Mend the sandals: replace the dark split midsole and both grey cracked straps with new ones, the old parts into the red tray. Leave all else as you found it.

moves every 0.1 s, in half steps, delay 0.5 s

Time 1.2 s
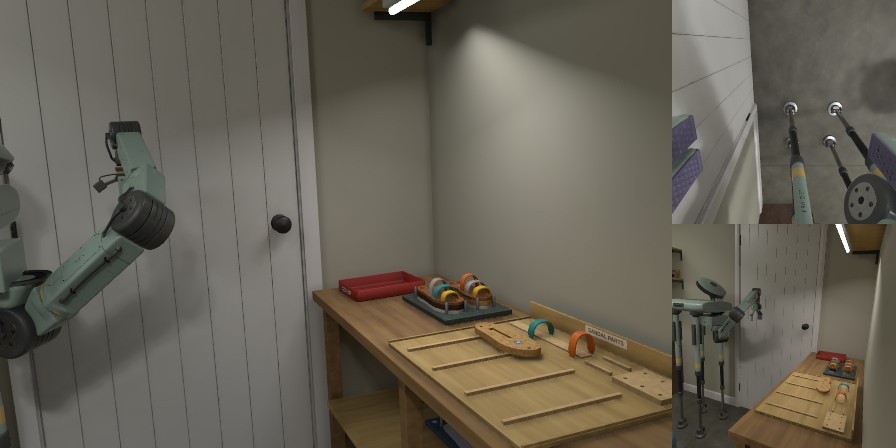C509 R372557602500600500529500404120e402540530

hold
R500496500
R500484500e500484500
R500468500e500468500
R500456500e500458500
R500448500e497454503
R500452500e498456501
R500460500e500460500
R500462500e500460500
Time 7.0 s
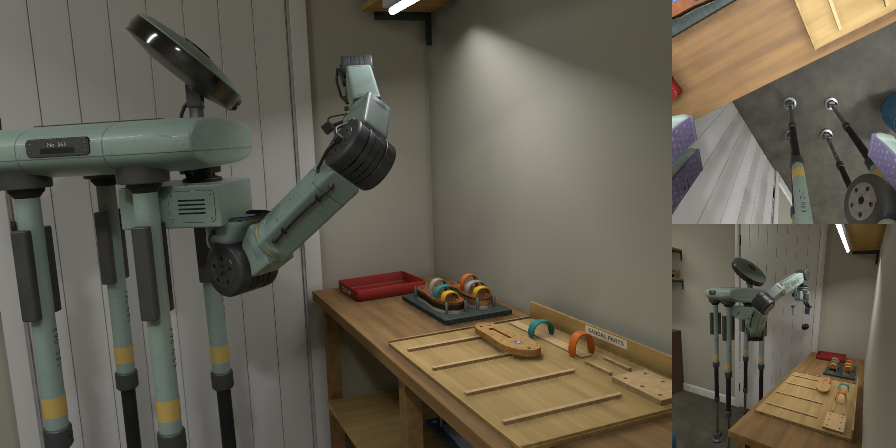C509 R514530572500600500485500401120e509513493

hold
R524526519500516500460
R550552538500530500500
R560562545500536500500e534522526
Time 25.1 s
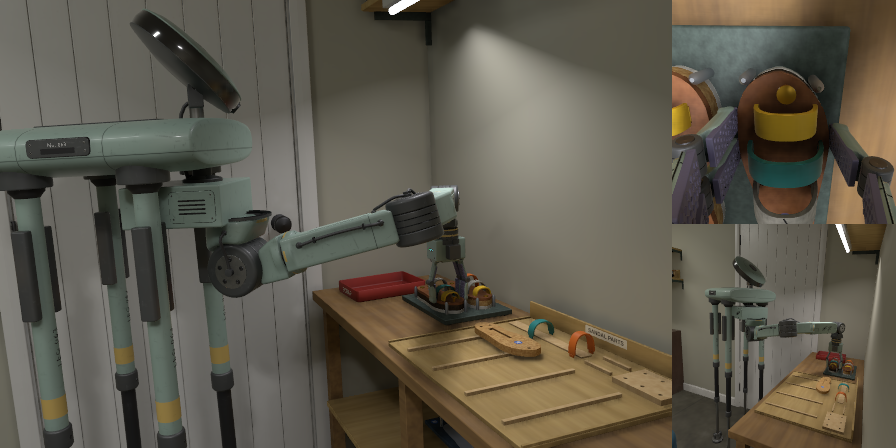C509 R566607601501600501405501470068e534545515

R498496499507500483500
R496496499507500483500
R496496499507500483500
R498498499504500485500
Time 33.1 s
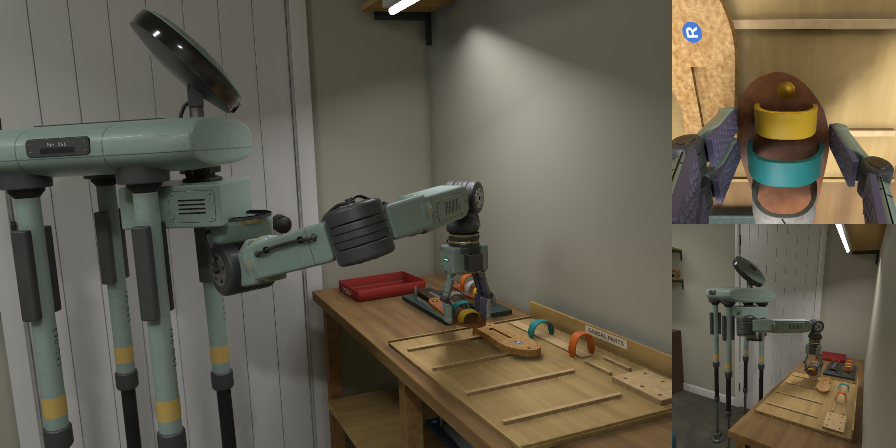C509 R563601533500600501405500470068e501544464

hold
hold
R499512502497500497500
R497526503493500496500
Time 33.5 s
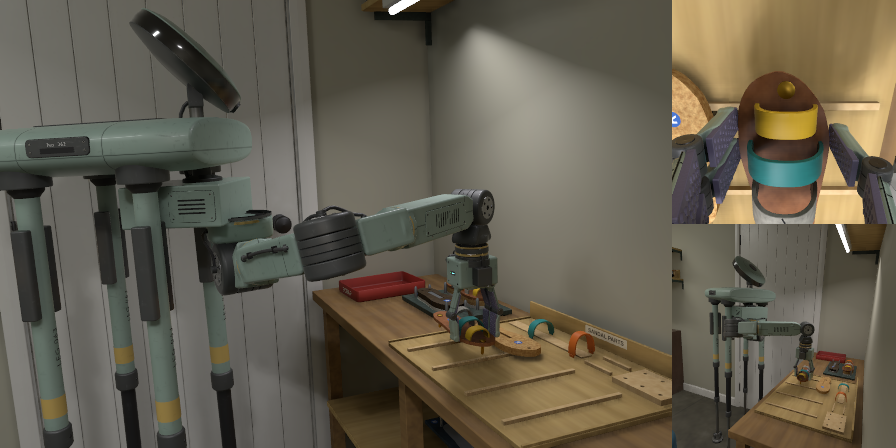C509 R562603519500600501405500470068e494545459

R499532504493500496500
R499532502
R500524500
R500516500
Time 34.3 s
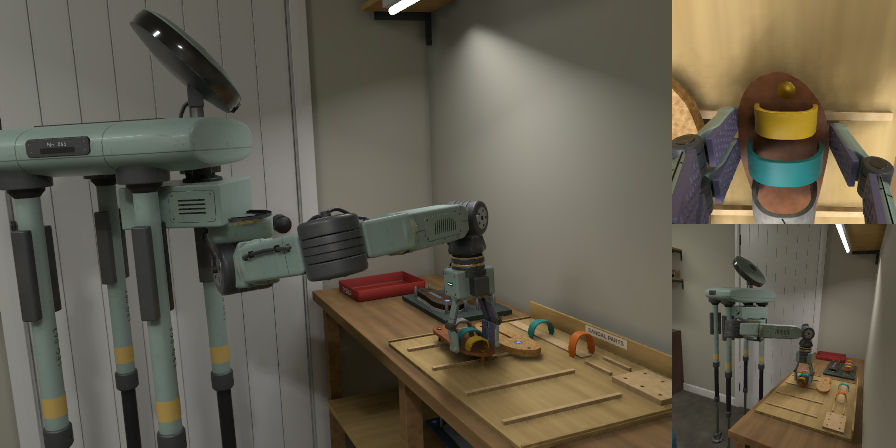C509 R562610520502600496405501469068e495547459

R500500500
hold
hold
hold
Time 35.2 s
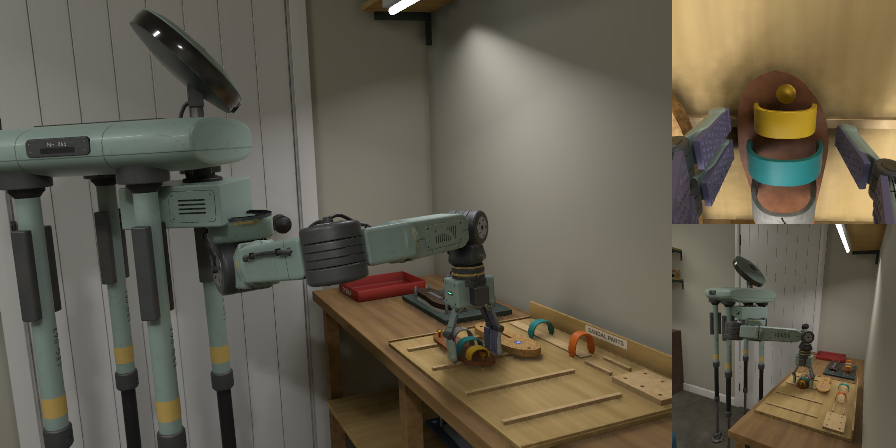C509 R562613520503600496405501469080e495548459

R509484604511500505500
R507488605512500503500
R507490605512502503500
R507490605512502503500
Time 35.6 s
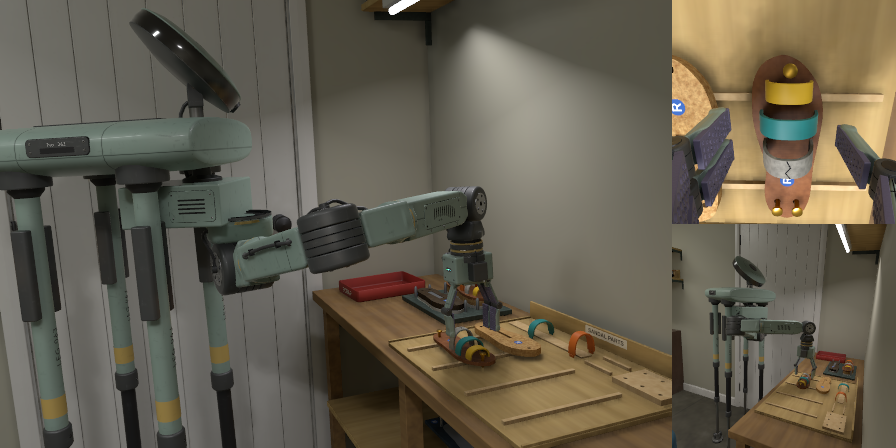C509 R562599526502600499405501470079e499542463

R508490608512500503500
R507490603512500503500
R507490605514500504500
R507492603512500503500
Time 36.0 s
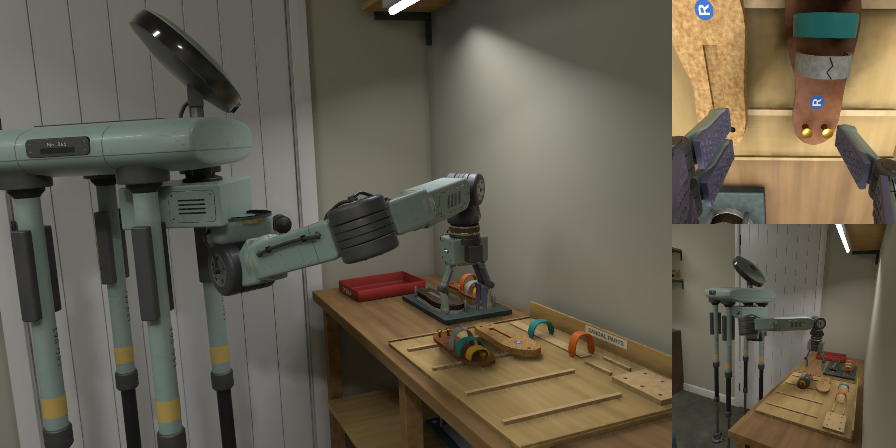C509 R564596549499600506405501470079e512542474

R505494605512500503500
R499502603514500504500
R493512604515500504500
R485526602517500505500
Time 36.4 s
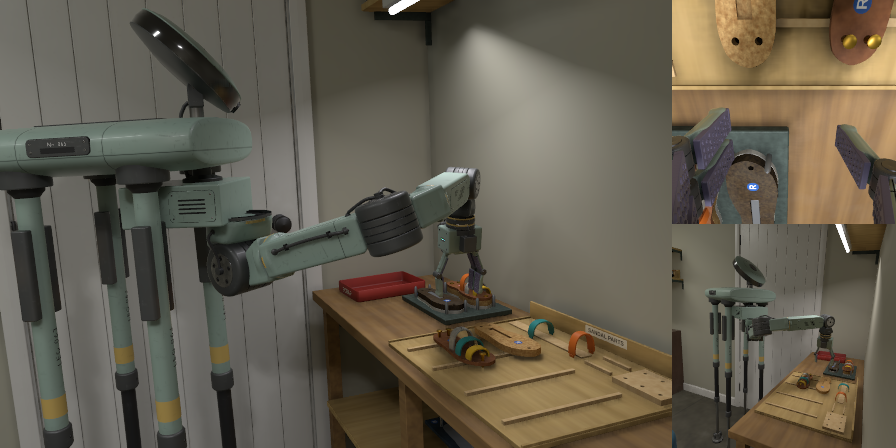C509 R565593572495599514404500470079e523542488

R480534592517500505500
R485526556514500504500
hold
hold
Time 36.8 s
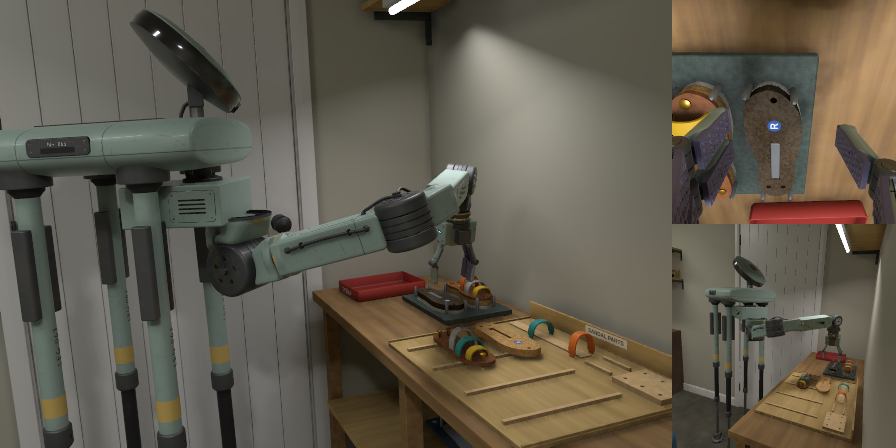C509 R566593595492597523405499470079e531545502

hold
hold
hold
R507518473
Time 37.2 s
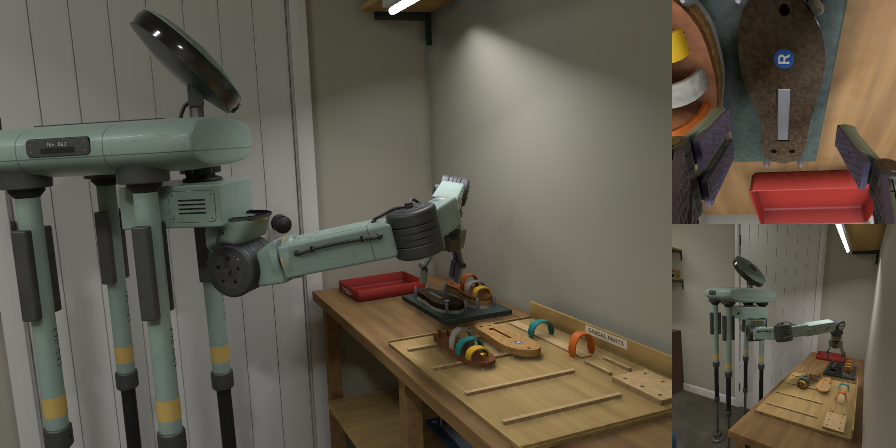C509 R563599611489594533405499470080e534551508

R516534448499500498500
R515540450
R510536470
R506532487
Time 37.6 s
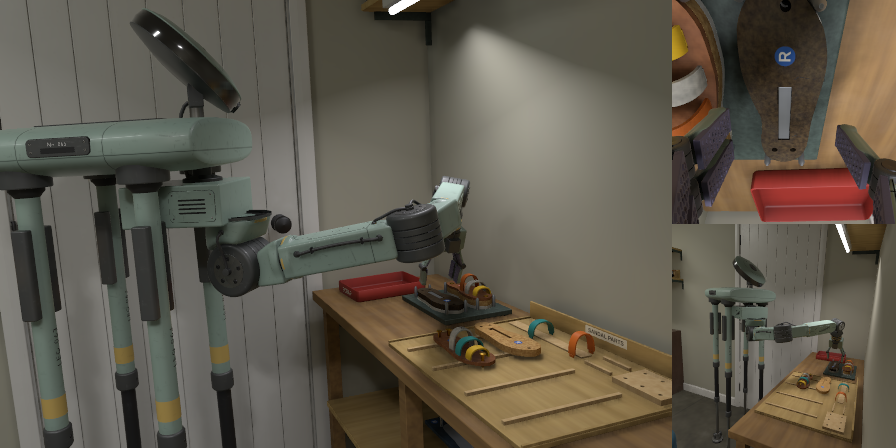C509 R563598610489594533405500470080e534551507

R502528494
R501518498
R500508500
hold
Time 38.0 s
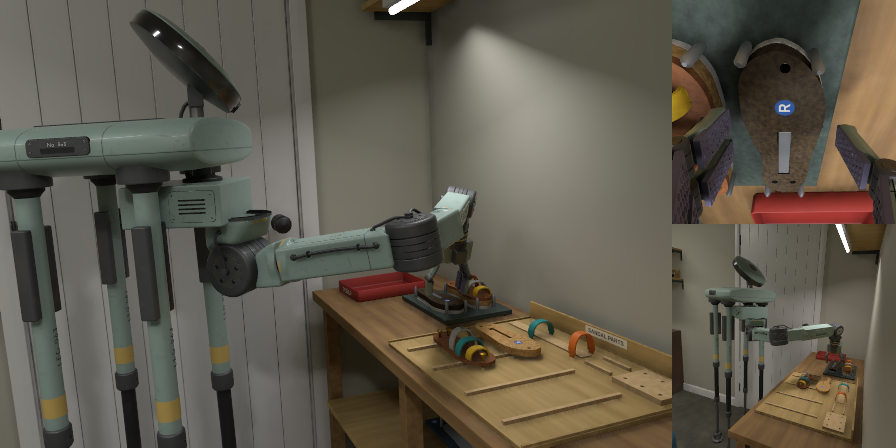C509 R566606601490594533405500470080e532555500

hold
R500500500500500500470
hold
hold
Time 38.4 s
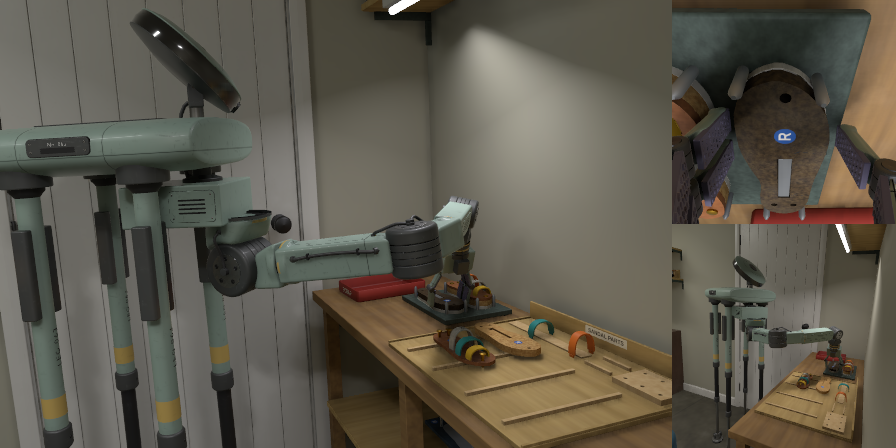C509 R566610601490594533405500470080e532557500

hold
hold
hold
hold
hold
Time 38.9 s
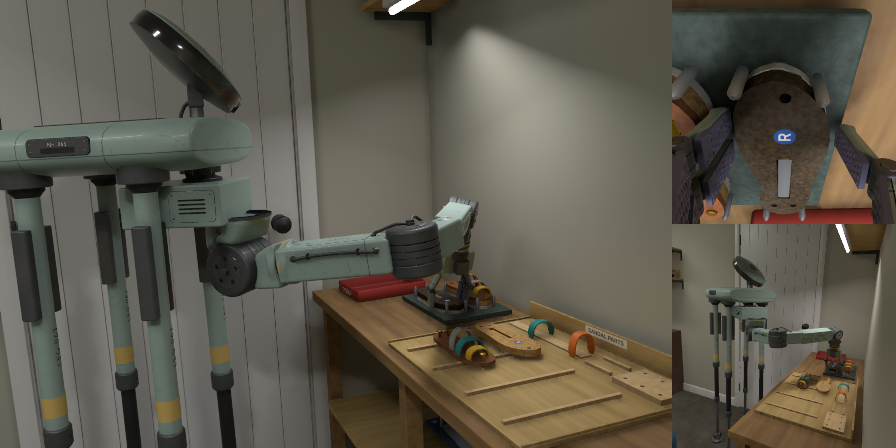C509 R566610601490594533405500470072e532557500

hold
hold
R500488500
R500476500
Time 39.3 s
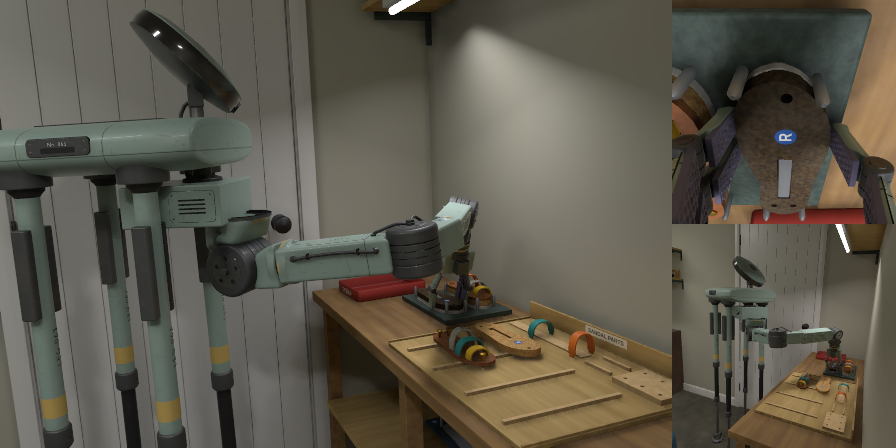C509 R566610601490594533405500470069e532557500

R500470500
R500468500
R500452500
R500440500
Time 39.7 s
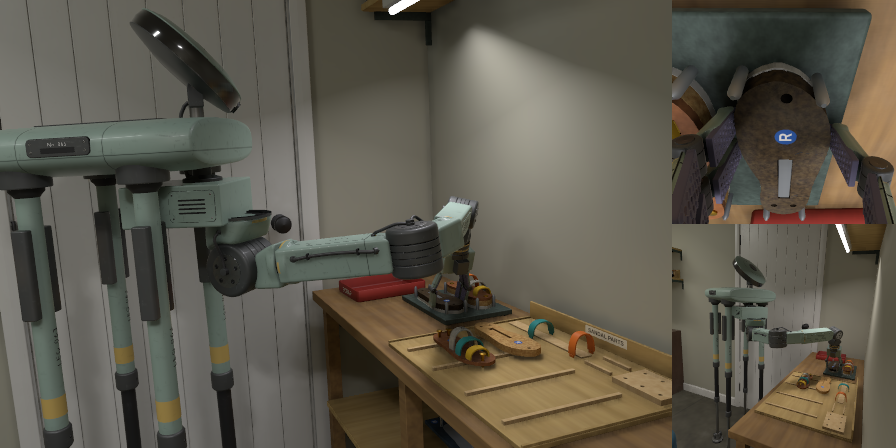C509 R566610601490594533405500470068e532556500

R500460500
R500488500
R500500500
hold
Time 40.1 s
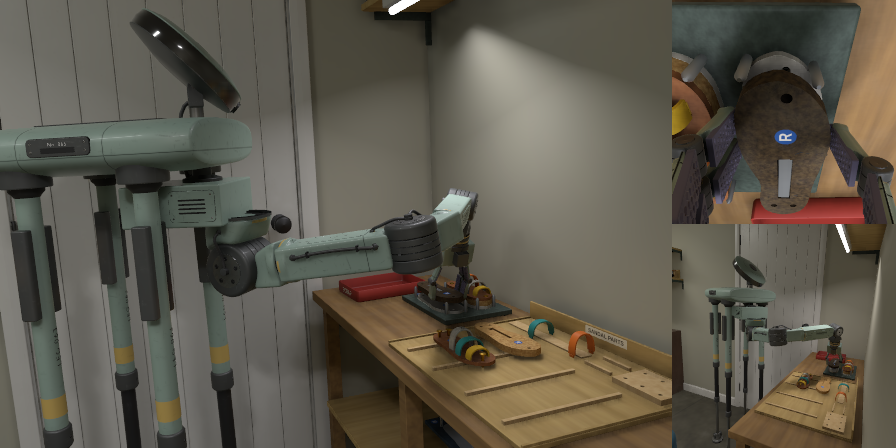C509 R566603601490594533405500470068e531552500

R500498492
R504494453494498498500
R507486411488498497500
R509482391487496494500
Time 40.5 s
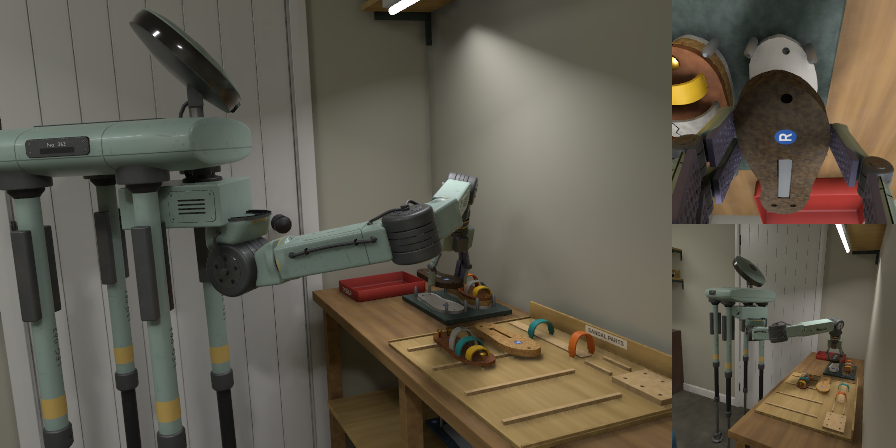C509 R566596601490594532405500470068e531550501

R509484391486496496500
R509486389485496496500
R509484389485494496500
R509484389486494496500
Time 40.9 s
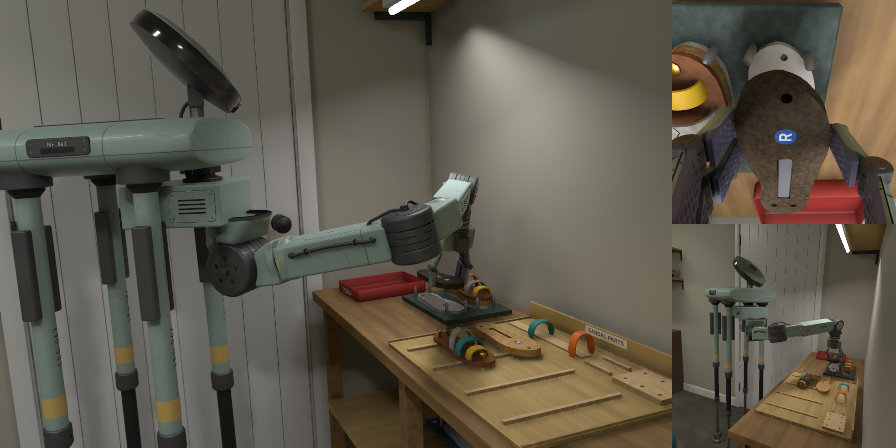C509 R566595594491595530405500470068e528548495

R510484387486496496500
R509484389485496496500
R509482391485496496500
R509484391485496494500
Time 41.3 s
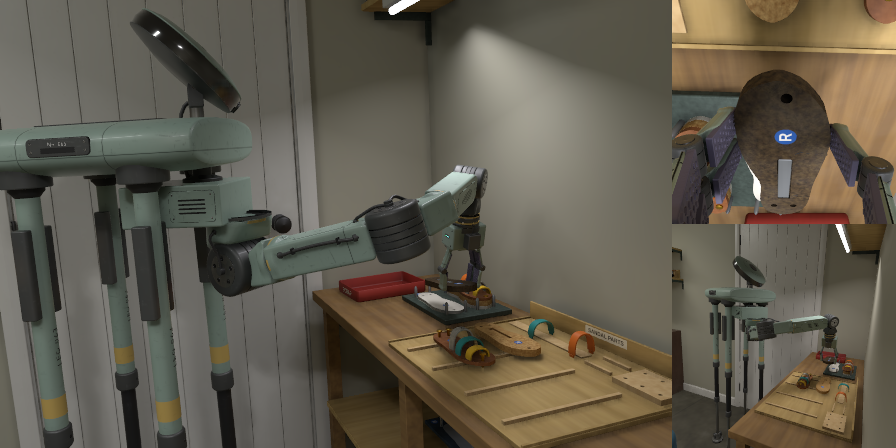C509 R568592570494598520406501467068e520545483

R509484389485496494500
R513482392485496496500
R515482390485496496500
R519484399482492491500
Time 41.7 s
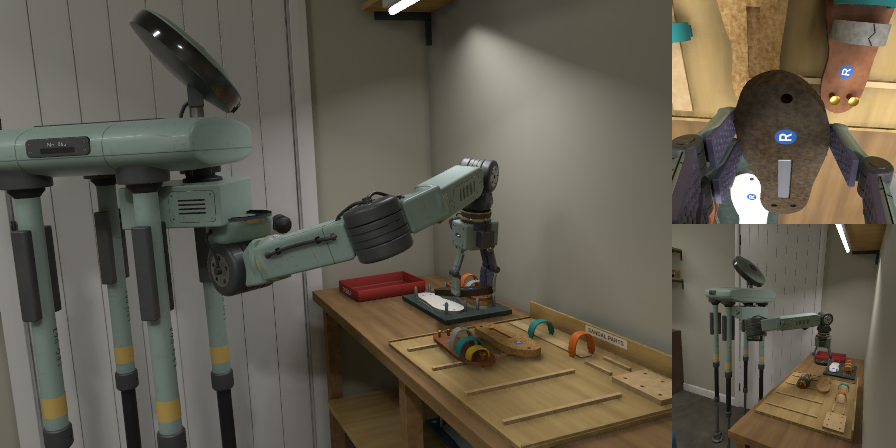C509 R570588545497599510407500463068e510541473

R519484408475490485500
R521484414469488483500
R524484419470486482500
R525484422470486482500
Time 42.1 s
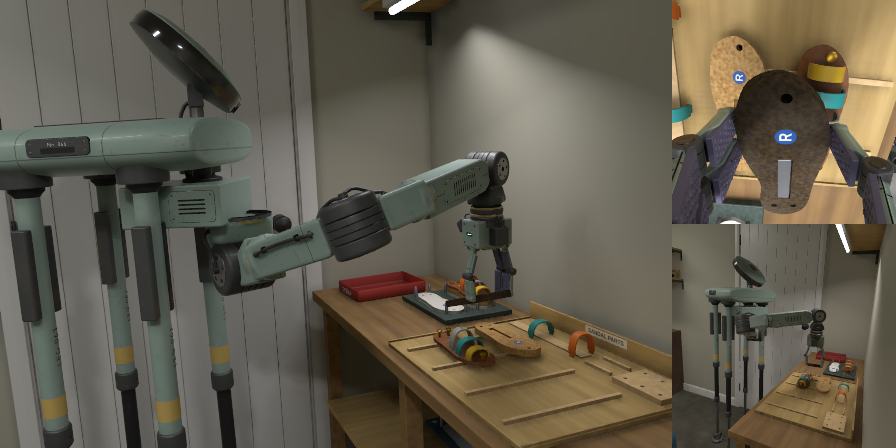C509 R573584522501600499408500460068e502539466

R526484420470488482500
R526482420470486482500
R527484422470486482500e472512480
R527484422470486480500e473518478
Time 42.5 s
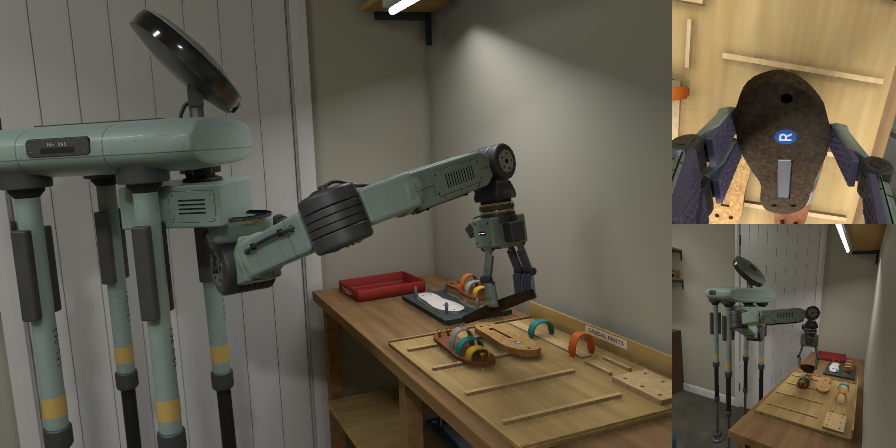C509 R577581502512597481412501453068e495534463

R524488428470488480500e470512480
R516492442470490480500e475526477
R509500459468492479500e479530478
R502508478469496477500e481518485
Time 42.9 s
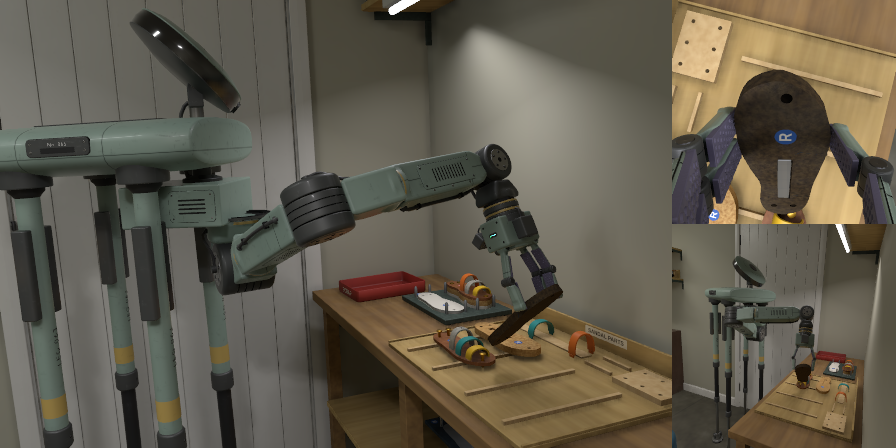C509 R583577484528588462417501444068e488533460

R496514491471498476500
R490516497471500476500
R489518501473500478500
R488518507478500482500
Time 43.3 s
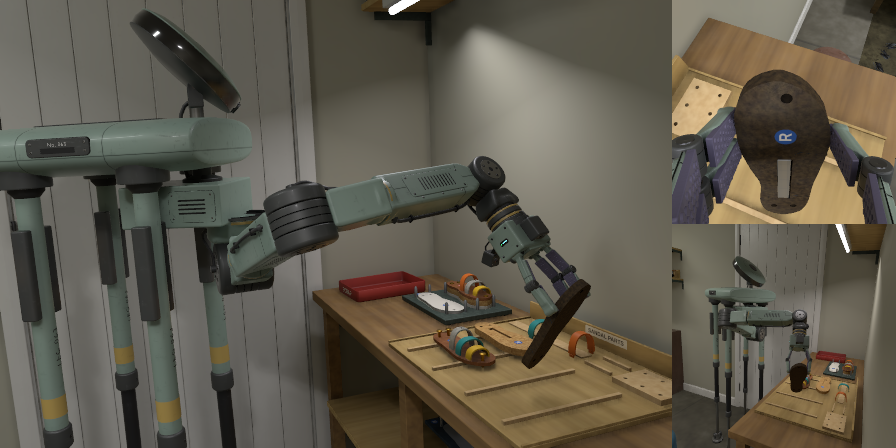C509 R587575470543573447423500437068e482538455

R489516511481500485500
R488514513485502488500
R488514515486502490500e516490510
R487510517486500490500e514488510
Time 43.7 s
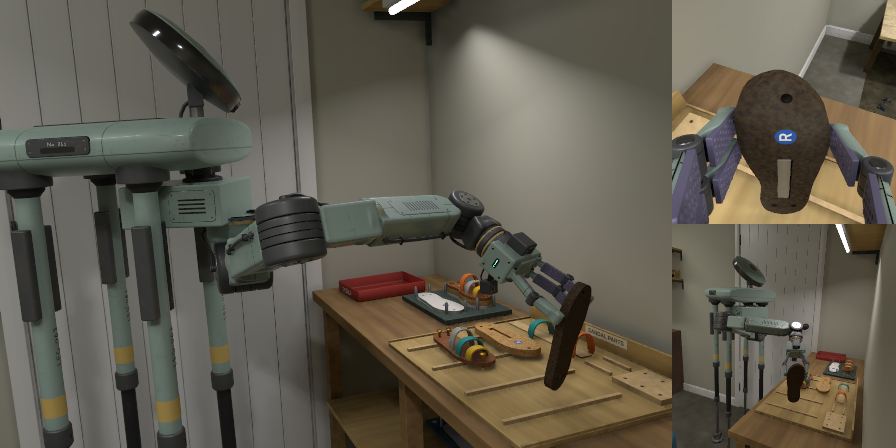C509 R586578467555550433423499436068e480539454

R485508517487500488500e514496508
R485508517488500491500e517502507
R488506515490500491500
R491504510
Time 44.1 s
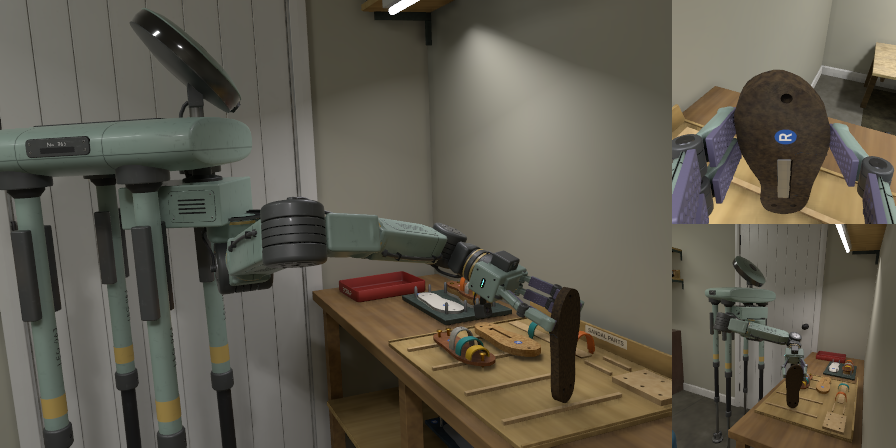C509 R583582470560534427423499436068e483539455

R497502503498502499500
hold
hold
hold
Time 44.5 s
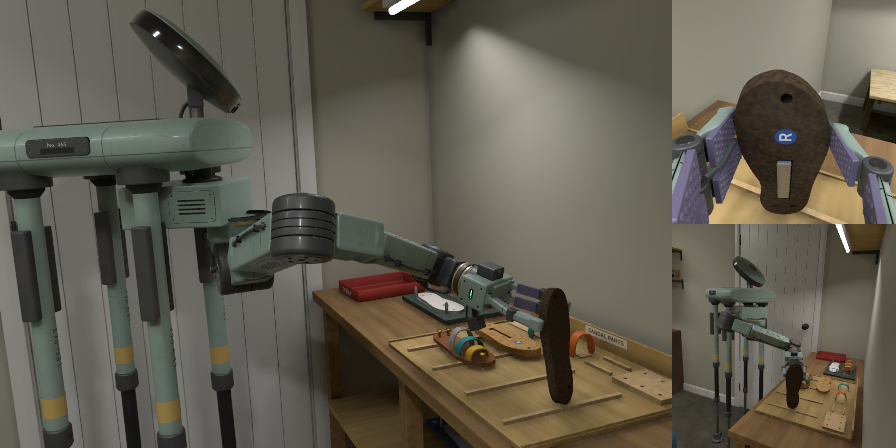C509 R580583474563520425423499436068e486539457

R509484488511500511500
R518468480523500521500
R523460477531500525500
R522460481529500522500e473490493
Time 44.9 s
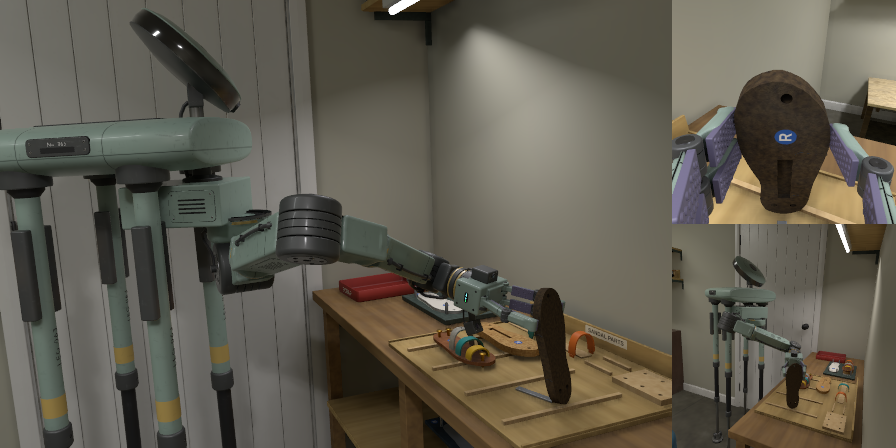C509 R579583475562518424423499437068e487539457

R519462484529498522500e487518488
R513468491527500522500e501526490
R502476509527508515500
R491484533528516512500
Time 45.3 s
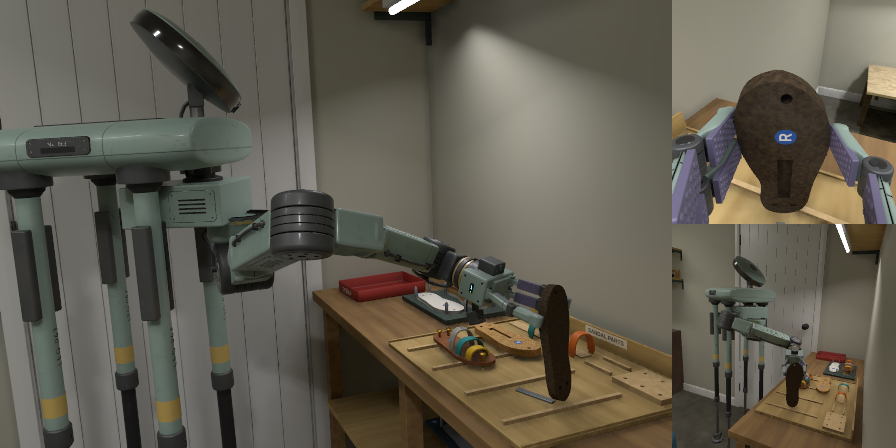C509 R582579472559533426423499437068e482535456

R479496556527520509500e534484521
R469504570525524507500e535482524
R463506577525526507500e537488524
R462506579527526507500
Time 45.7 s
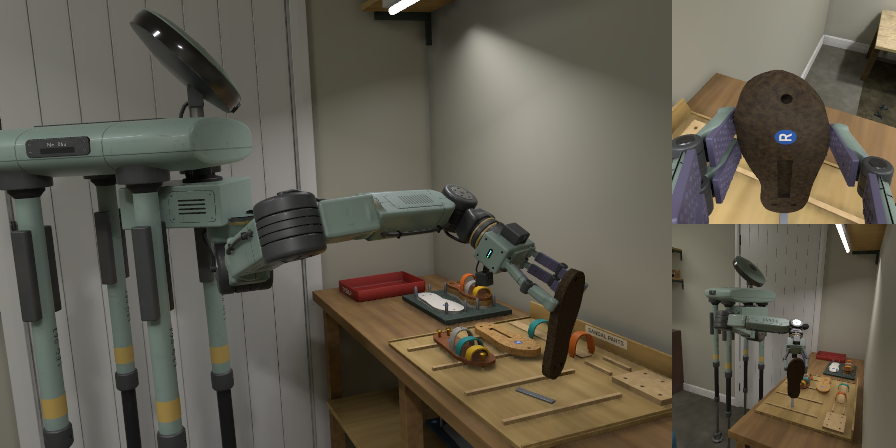C509 R585571469551557436422500437068e482538455

R462508579527526507500e537494524
R462508579527528507500e531486525
R462508579527528507500e522472527
R464508579527526507500e519476524
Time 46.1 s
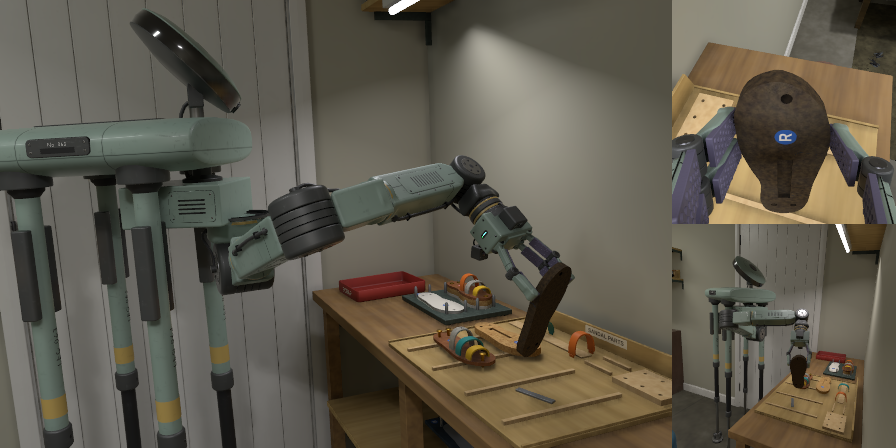C509 R580571482538572442413506450068e489535459

R465508578527526507500e520492518
R465508578529526508500
R464508579529528506500
R464508579528528505500
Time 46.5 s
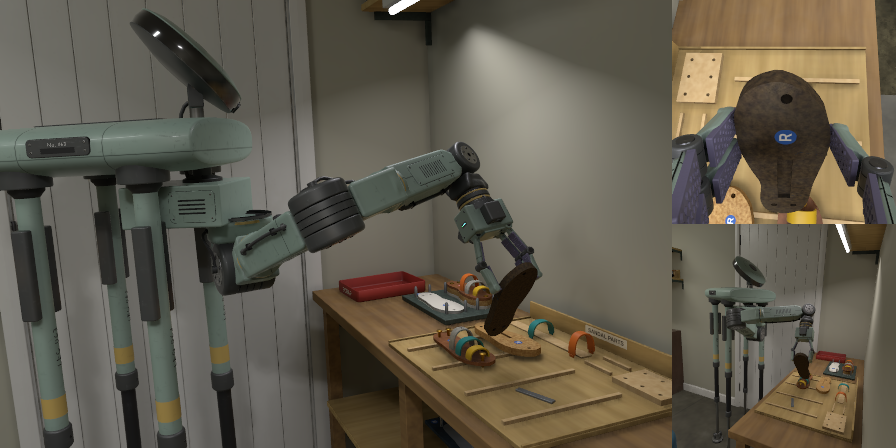C509 R572572499524585453405510470068e495532465

R466510582527526507500
R468510580527526507500
R470510581527526507500
R469510583526526505500
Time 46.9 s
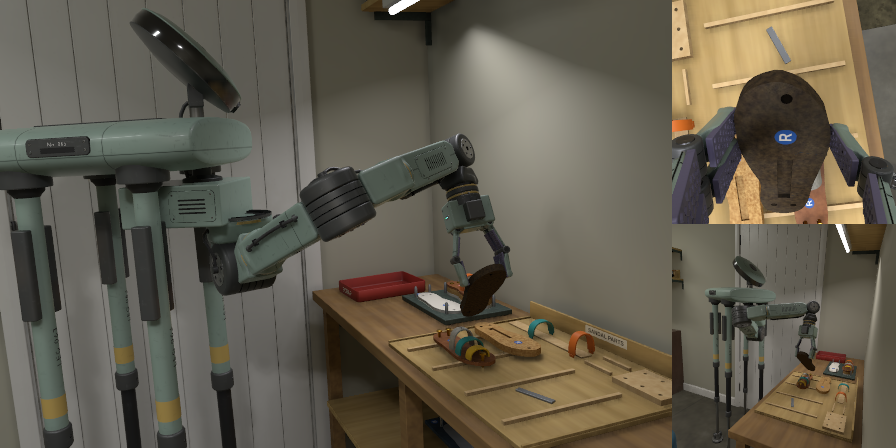C509 R564573516511594468401509491068e500532468

R467512593521528499500
R465514600514530493500
R466516605510528492500e536500537
R468516603508528492500e540500544
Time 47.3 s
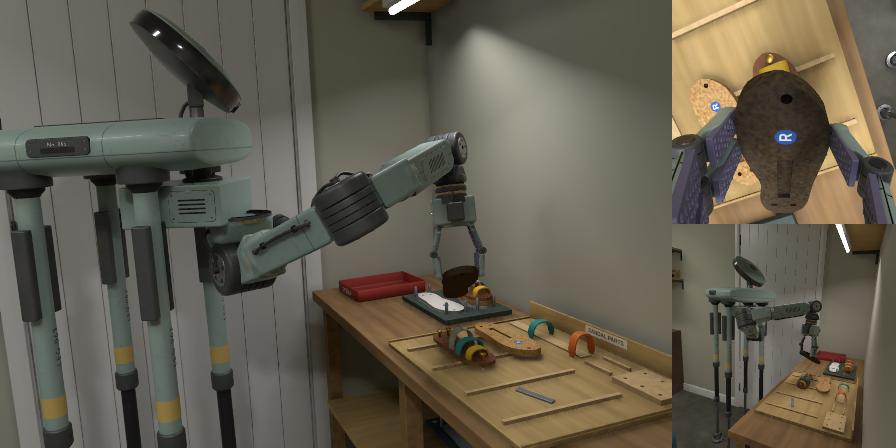C509 R556575534502599486401504512068e505534471

R470518606510530492500
R472518606510530492500e539492556
R472516606510528492500e551514563
R472518604510528492500e552520570
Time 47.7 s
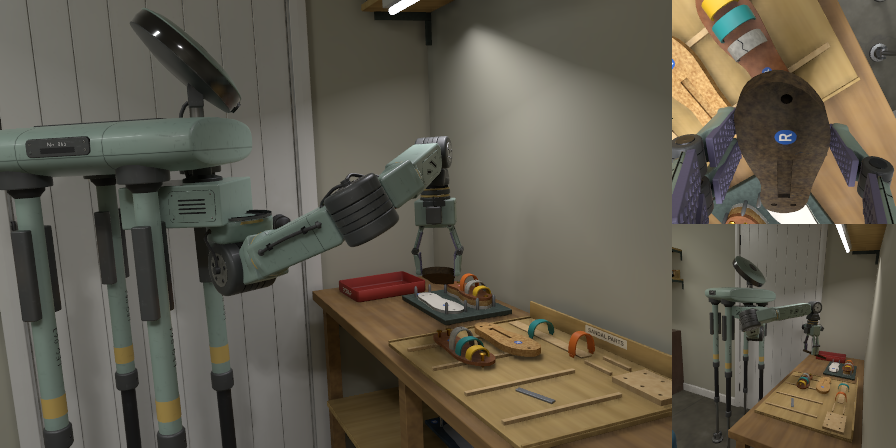C509 R549578554502600498406503533068e510534477

R472518604510528492500e541502577
R471518608511530490500e541504586
R474516605511530490500e538512589
R472518604510530492500e530504595
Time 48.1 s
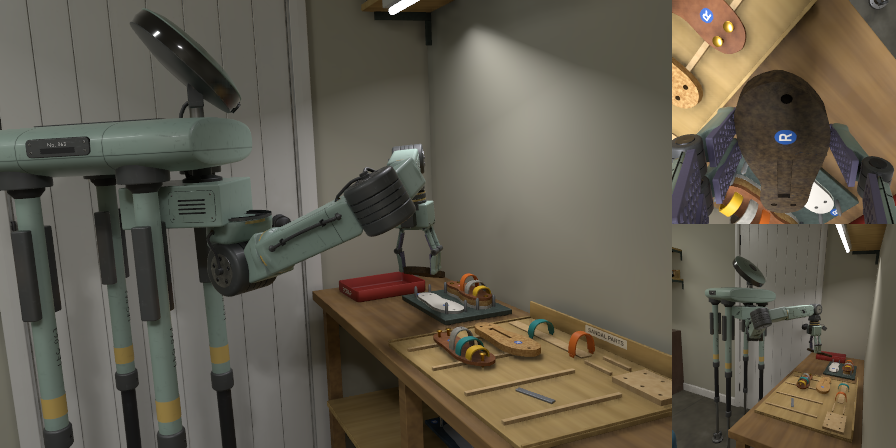C509 R542582578508600504416505553068e520534490

R472516604510528492500e527508600
R472516604509528490500e523516606
R472518604509528490500e512508609
R473518602510528492500
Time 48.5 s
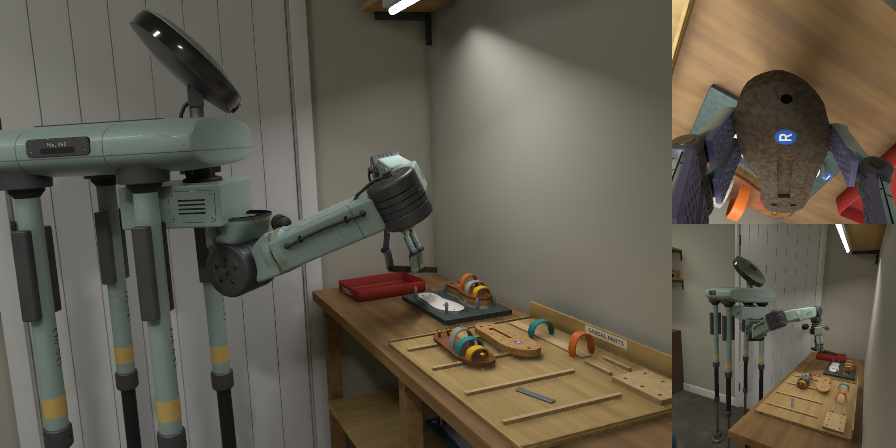C509 R536586601515598508429505571068e529535509

R472520604510528492500
R473524602510526492500
R469532601506516493500
R467540599503506497500
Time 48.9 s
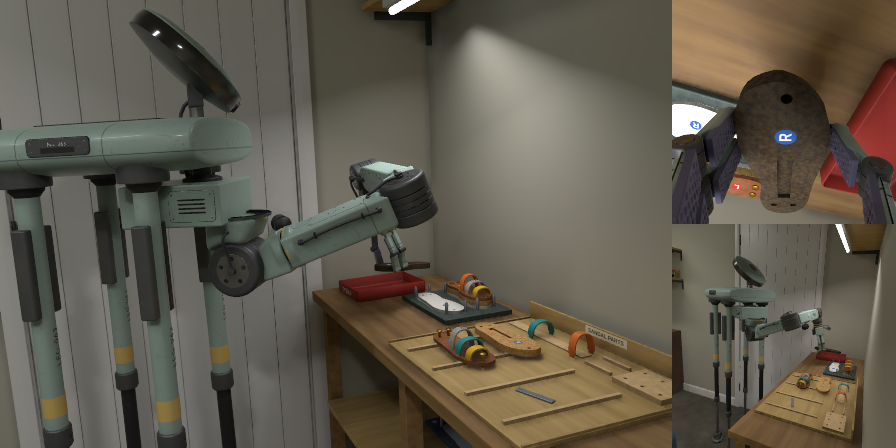C509 R530590624523597510447504584068e534537532

R468544595
R472544588
R484528552
R496508515
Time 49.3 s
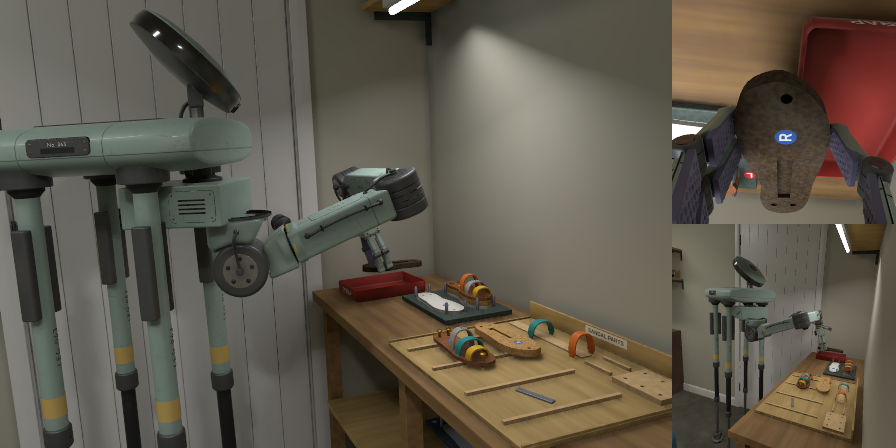C509 R523595646530595511464501593068e531537556

hold
hold
hold
hold
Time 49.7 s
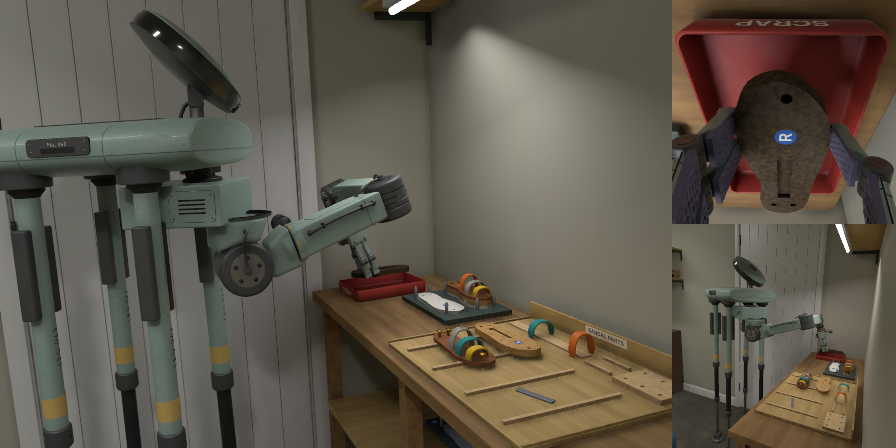C509 R516604666531595510465501594068e526542574

R501518498
R501538498
R501544498
R501536498
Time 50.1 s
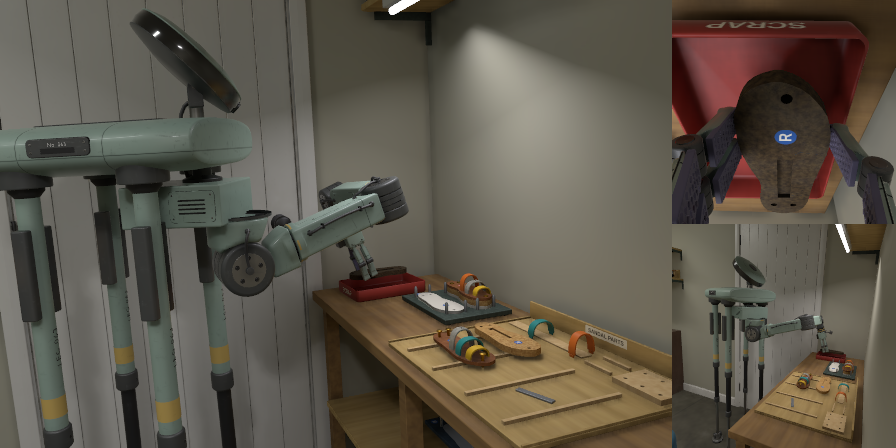C509 R516604666531594511465500594068e526542574

R500526500
R500518500502500501510
R500508500502500501509
hold
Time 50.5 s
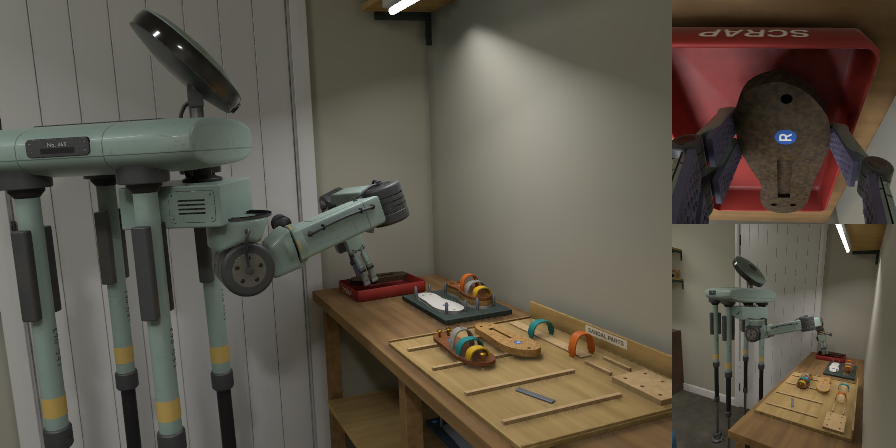C509 R516611666531594511465501594068e527545574

hold
hold
hold
R501452498
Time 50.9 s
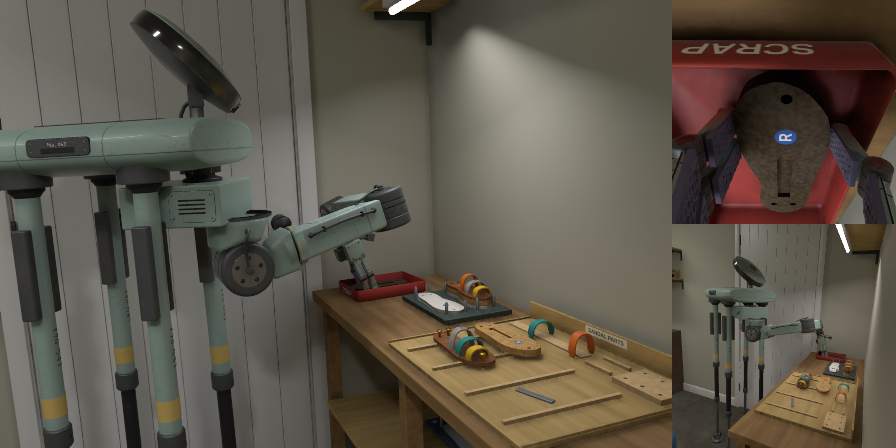C509 R516615666531594512465500594073e527547574

R505408491500498500482
R512406462498490501500
R523438431493480504500
R533464409492474508500e532492405
R536482396489470510500
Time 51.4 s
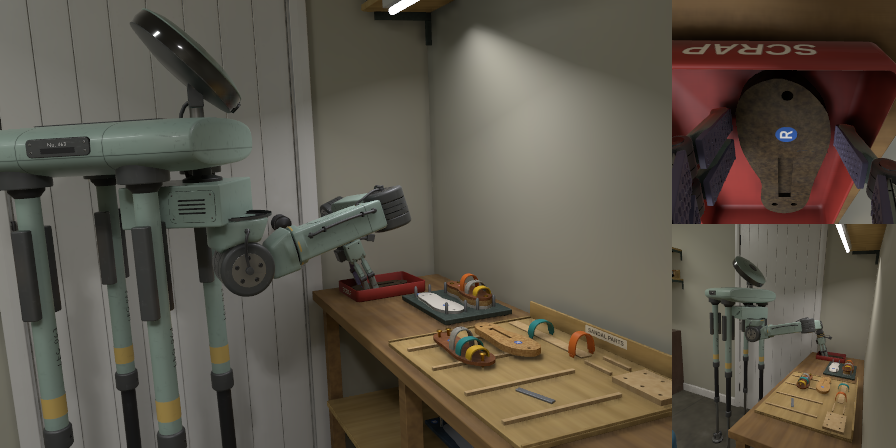C509 R516614666531594512465500594078e527545573

R535492393489470510500
R535494393489470510500
R535494391489470510500
R538492390489468510500
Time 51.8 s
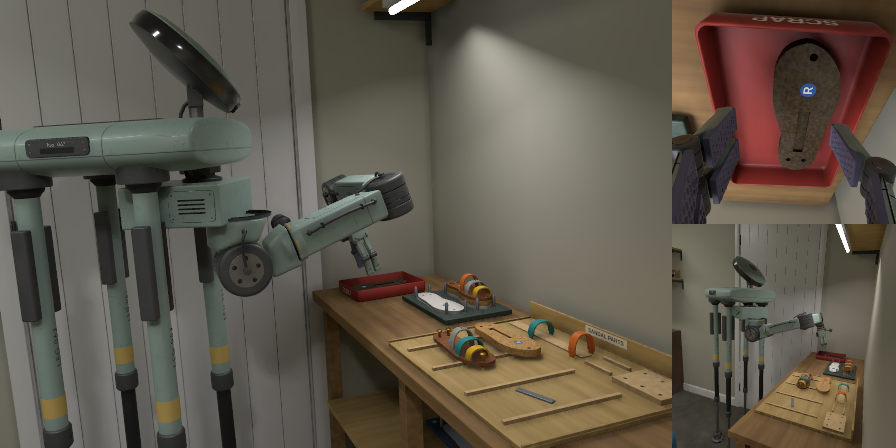C509 R520596656528595512456501590063e531538559

R537492394491468510500
R535494393491470510500
R535494393490470508500e488524406
R535494391490470508500
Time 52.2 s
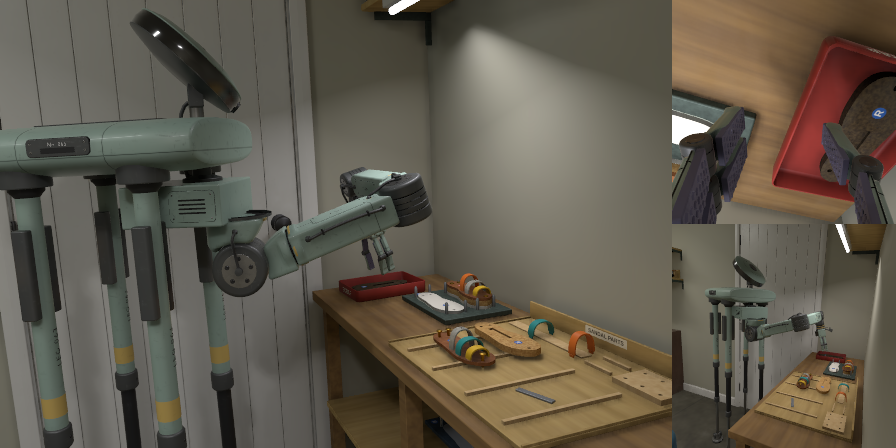C509 R528594633519598511437504577060e535540535

R535494391489470510500
R533496391489470510500
R533498391489468510500e462488424
R533498391490470508480e460488427
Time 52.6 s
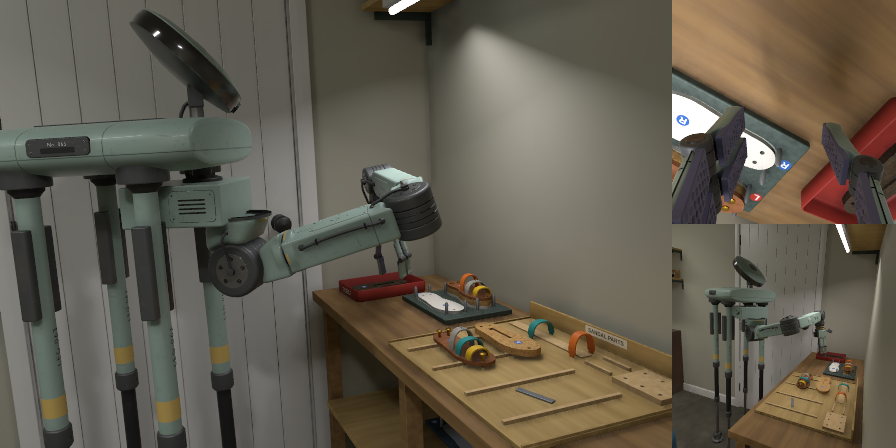C509 R535592610510599509420503560060e533544512

R533498391493472504500e452486425
R533502391498474501500e444484425
R531504390498476501500
R530504394498476499500
